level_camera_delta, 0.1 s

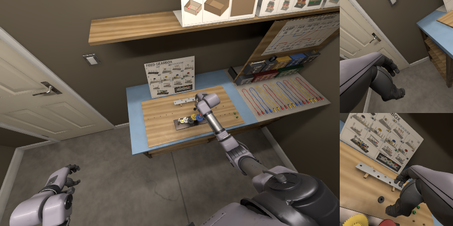R 219 734 480, 0 100 3, -9 -3 100, 66, tips 15 6 124, 24 87 125, 5 88 125, -11 40 66, -27 38 59. L -477 665 -10, 0 100 0, 49 0 -87, 44, tips 15 -18 124, 23 -76 126, 5 -76 125, -13 -76 122, -34 -77 109. Base. Head -29 62. Camera 871, 0 88 47, 100 0 0

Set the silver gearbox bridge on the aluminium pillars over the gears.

R477535520500489501501t500499500i500501500m500501500r500500500l500500500 L500500500500500500501t500501500i500500500m500500500r500500500l500500500 B500500500 E500499
